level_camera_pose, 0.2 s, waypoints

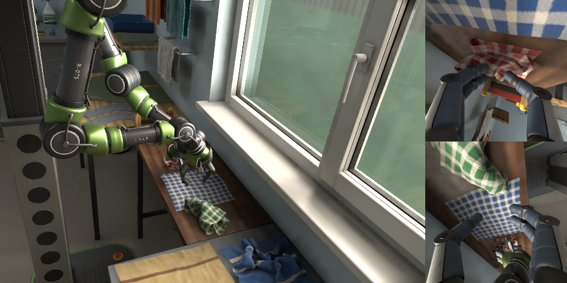R 11 704 988, -3 99 17, -98 0 -18, 47, tips 0 -33 146, 12 32 147, -12 31 147. L -64 779 1249, 6 68 73, -95 26 -17, 26, tips 0 23 145, 12 -20 146, -12 -21 146. Base. Camera 822, 5 48 88, 99 -10 0
R503676497497599517402500482047t500500500i500500500m500500500 L484695562506568573405526483026t500500500i500500500m500500500 B500500500

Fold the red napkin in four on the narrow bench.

R503676497496599516402499481047t500499500 L485695561507570572405527484026i500499500m500500501
